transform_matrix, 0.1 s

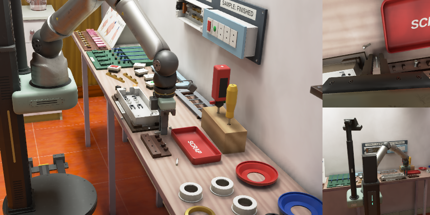R 353 -509 12, 0 0 -100, -9 -100 0, 14. Base. Camera -43 -1648 619, 29 87 -40, 95 -31 3
matrix: 0.996 -0.088 -0.001 0.353 -0.088 -0.996 0.004 -0.509 -0.001 -0.004 -1.000 0.012; gripper: 0.014
base: 0.000 0.000 0.000

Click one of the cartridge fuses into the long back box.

matrix: 0.996 -0.090 -0.001 0.353 -0.090 -0.996 0.003 -0.509 -0.001 -0.003 -1.000 0.013; gripper: 0.020
